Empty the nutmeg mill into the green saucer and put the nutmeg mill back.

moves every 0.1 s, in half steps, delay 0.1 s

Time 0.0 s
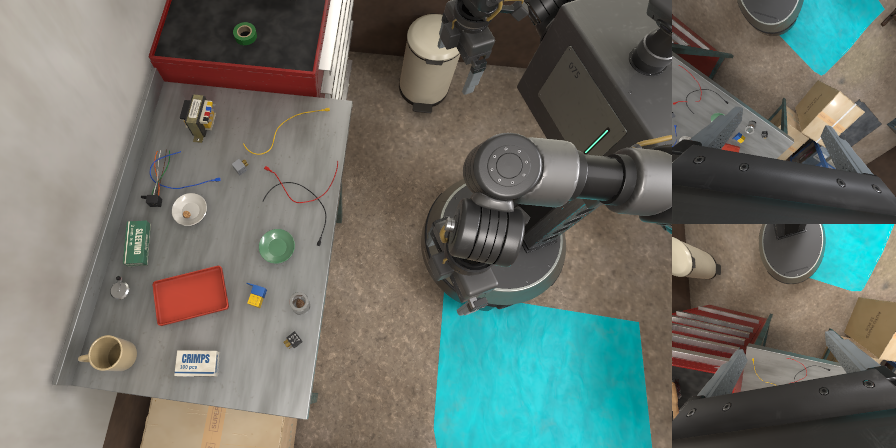C570 R562701406500600500534500406110e556636469 L548689295500600500534500406110e610631308

hold
B504500504
B514500513
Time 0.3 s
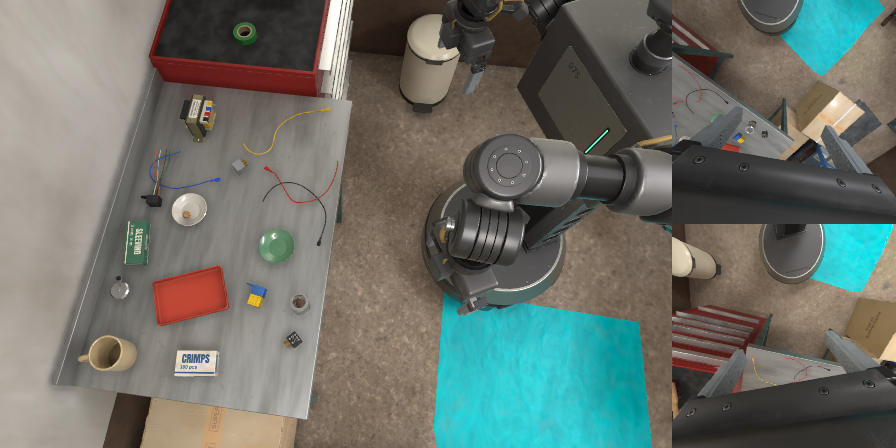C570 R562701406500600500534500406110e556636469 L548689295500600500534500406110e610631308

B528501525
L494506492 B540501537
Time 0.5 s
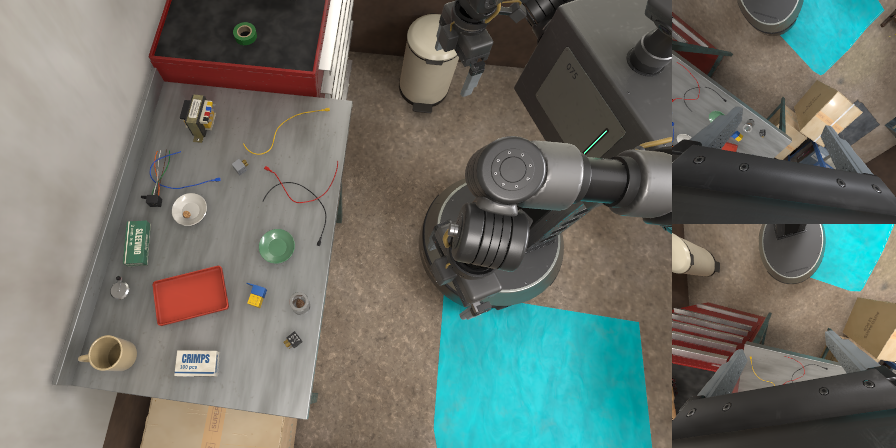C570 R560701403499600499537499407110e553636466 L548688292499600500537500407110e609631307

B551502546
R492502490 B558503553
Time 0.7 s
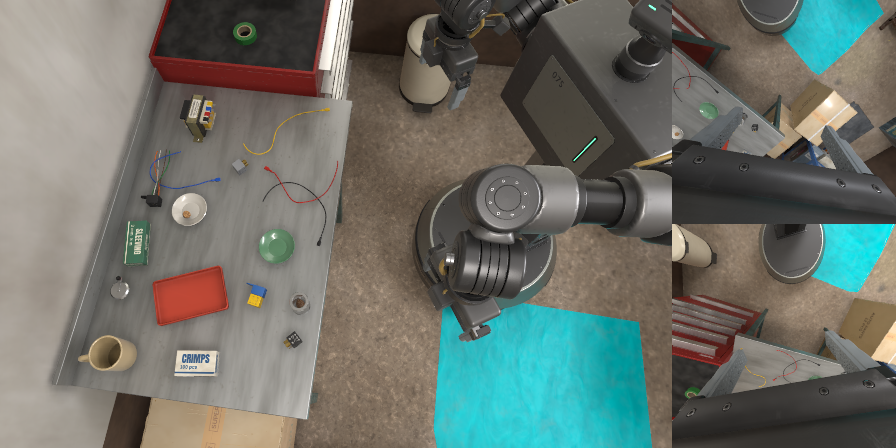C570 R550701393500600499542499409110e542636458 L545689281500600500542500409110e607631301

B561503556
B561503555
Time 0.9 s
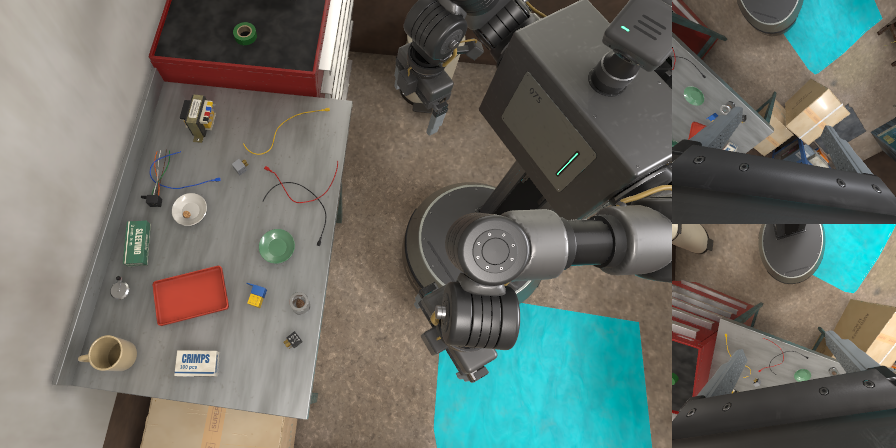C570 R538701378500600499550499413110e526636443 L543689267500600500550500413110e604631292

L504498499 B557503551
B549502545
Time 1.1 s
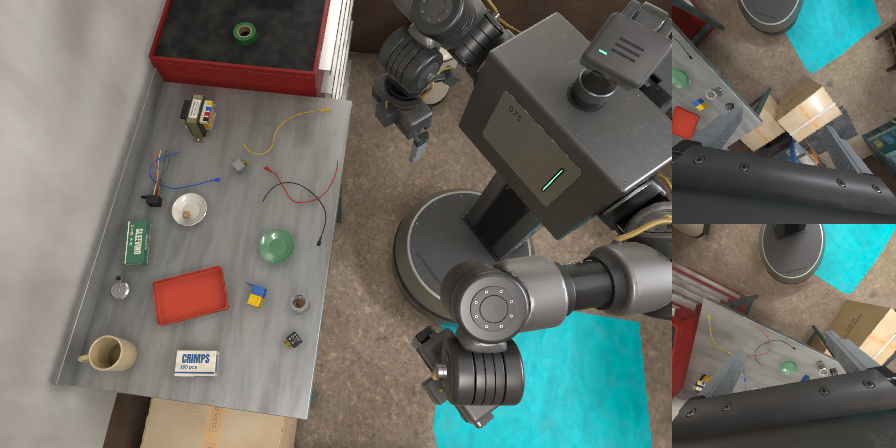C570 R526701360500600500558500419110e504636419 L542690249500600500558500419110e599631279

B540502536
L503496505 B527501524
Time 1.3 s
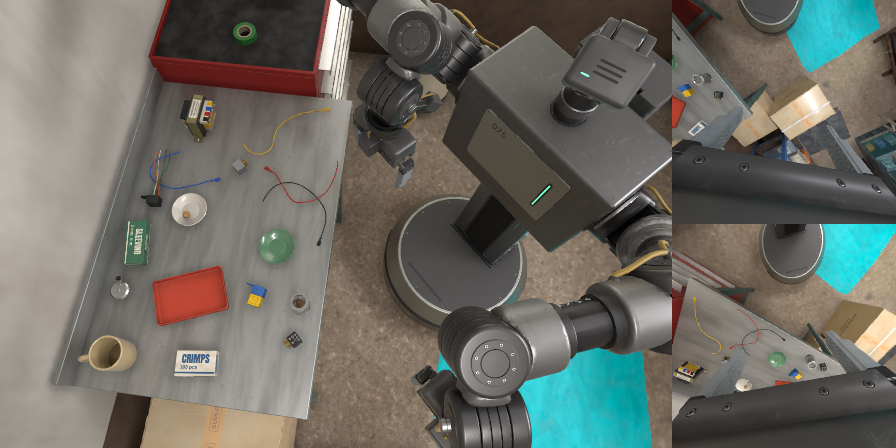C570 R520701348500600500563500422110e495636406 L543690238500600500563500422110e598631272

L505494508 B514500511
R506498510 L503494512
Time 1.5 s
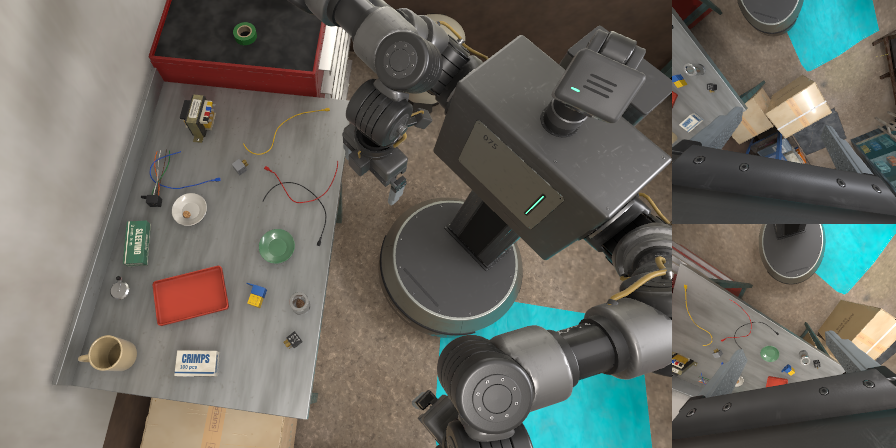C570 R518701344500600500564500423110e492636403 L543690235500600501564500423110e598631270

R505498511
hold
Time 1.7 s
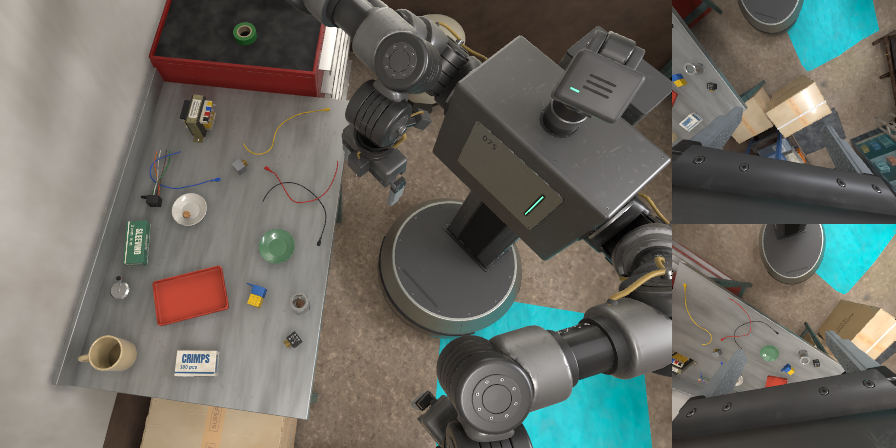C570 R518701345500600500564500423110e491636402 L543689236500600500564500423110e597631270

hold
hold
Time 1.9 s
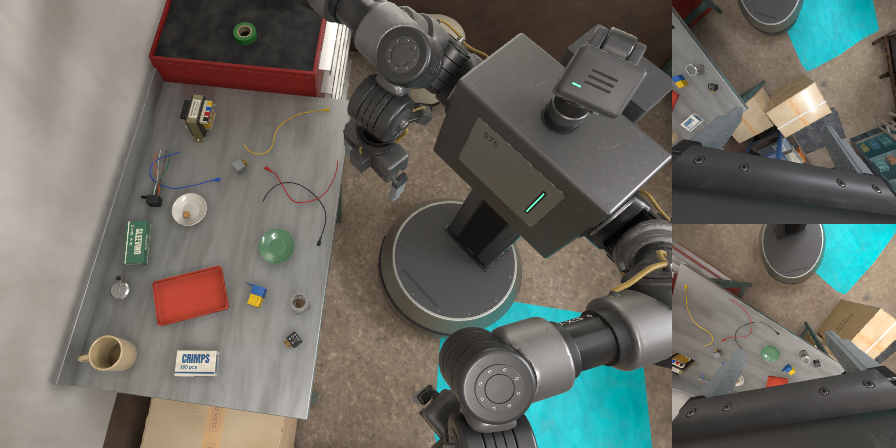C570 R519701346500600499564500423110e492636402 L543689237500600500564500423110e597631270

L500502496
hold
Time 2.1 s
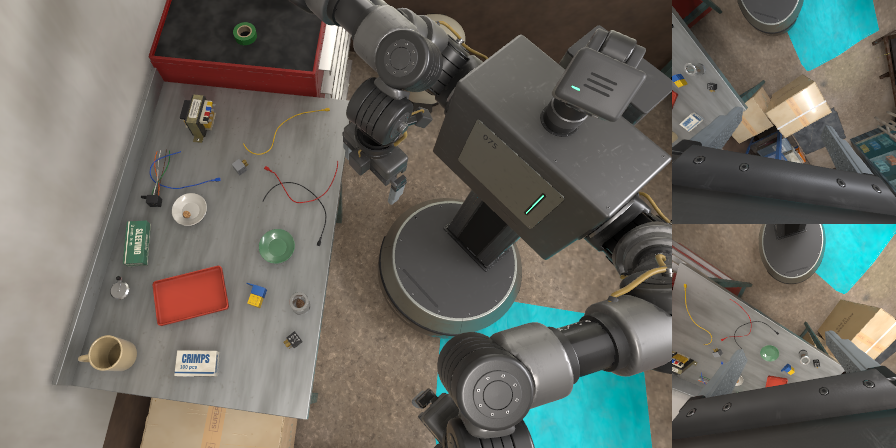C570 R518701345500600500564500423110e492636402 L543689236500600500564500423110e597631270

hold
hold
